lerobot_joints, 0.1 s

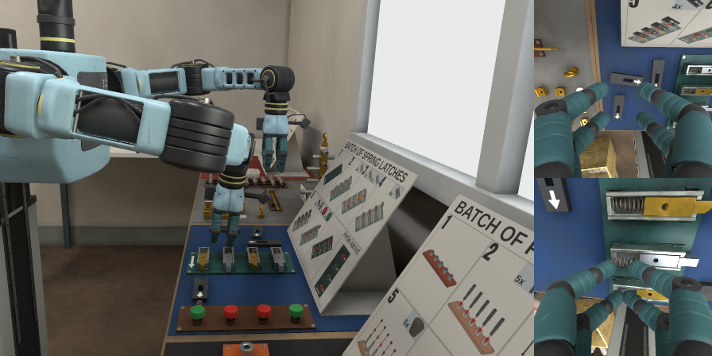R joints 83 20 -100 102 -91 71 -10, 376 22 55, -12 16 -98, 0 -99 -16, 12, tips 19 -15 130, 19 14 130, -19 6 130, -19 -6 130. L joints 98 44 -93 94 -84 92 -41, 507 196 190, 0 0 -100, 0 -100 0, 30, tips 18 23 131, 19 -23 131, -19 -23 131, -19 23 131. Torso joints 664. Base. Camera 371 -888 419, 11 97 -24, 99 -10 4
{"right_j1.pos": 83.0, "right_j2.pos": 20.4, "right_j3.pos": -99.8, "right_j4.pos": 101.6, "right_j5.pos": -90.6, "right_j6.pos": 71.3, "right_j7.pos": -10.0, "right_grip.pos": 11, "right_thumb_x.pos": 18.6, "right_thumb_y.pos": -14.8, "right_thumb_z.pos": 130.5, "right_index_x.pos": 18.6, "right_index_y.pos": 13.8, "right_index_z.pos": 129.9, "right_middle_x.pos": -18.6, "right_middle_y.pos": 6.4, "right_middle_z.pos": 130.4, "right_ring_x.pos": -18.6, "right_ring_y.pos": -6.0, "right_ring_z.pos": 130.3, "left_j1.pos": 98.1, "left_j2.pos": 44.4, "left_j3.pos": -93.4, "left_j4.pos": 93.7, "left_j5.pos": -84.2, "left_j6.pos": 91.6, "left_j7.pos": -40.7, "left_grip.pos": 27, "left_thumb_x.pos": 18.5, "left_thumb_y.pos": 23.2, "left_thumb_z.pos": 131.1, "left_index_x.pos": 18.6, "left_index_y.pos": -22.9, "left_index_z.pos": 131.4, "left_middle_x.pos": -18.6, "left_middle_y.pos": -23.2, "left_middle_z.pos": 131.4, "left_ring_x.pos": -18.6, "left_ring_y.pos": 23.2, "left_ring_z.pos": 131.4, "t1.pos": 663.7, "forward.pos": 0.0, "left.pos": 0.0, "turn_left.pos": 0.0}

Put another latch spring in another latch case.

{"right_j1.pos": 82.7, "right_j2.pos": 20.6, "right_j3.pos": -100.2, "right_j4.pos": 101.8, "right_j5.pos": -91.3, "right_j6.pos": 70.9, "right_j7.pos": -10.0, "right_grip.pos": 0, "right_thumb_x.pos": 18.6, "right_thumb_y.pos": -13.2, "right_thumb_z.pos": 129.0, "right_index_x.pos": 18.6, "right_index_y.pos": 10.0, "right_index_z.pos": 128.3, "right_middle_x.pos": -18.6, "right_middle_y.pos": 1.4, "right_middle_z.pos": 128.1, "right_ring_x.pos": -18.6, "right_ring_y.pos": -1.0, "right_ring_z.pos": 128.0, "left_j1.pos": 98.1, "left_j2.pos": 44.4, "left_j3.pos": -93.4, "left_j4.pos": 93.6, "left_j5.pos": -84.2, "left_j6.pos": 91.6, "left_j7.pos": -40.8, "left_grip.pos": 27, "left_thumb_x.pos": 18.5, "left_thumb_y.pos": 23.2, "left_thumb_z.pos": 131.1, "left_index_x.pos": 18.6, "left_index_y.pos": -23.5, "left_index_z.pos": 131.0, "left_middle_x.pos": -18.6, "left_middle_y.pos": -23.5, "left_middle_z.pos": 131.4, "left_ring_x.pos": -18.6, "left_ring_y.pos": 23.2, "left_ring_z.pos": 131.5, "t1.pos": 663.7, "forward.pos": -0.1, "left.pos": 0.0, "turn_left.pos": 0.0}
